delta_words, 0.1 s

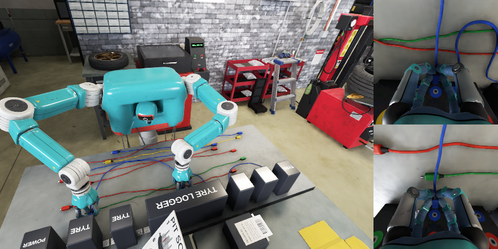R -335 729 374, 5 99 -12, 92 -9 -39, 12, tips 0 -11 120, 9 0 119, 0 15 122, -16 0 122. L 20 733 500, 4 99 -13, 40 10 91, 12, tips 0 11 120, 8 0 119, 0 -14 122, -16 0 122. Base. Camera 1591, 3 60 80, 100 -6 0

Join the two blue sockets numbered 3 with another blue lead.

R right 1 near 2 close 12t500509495i487500492m500480489r521500489 L right 0 close 12t500491495i489500493m500520489r519500489 B500500500
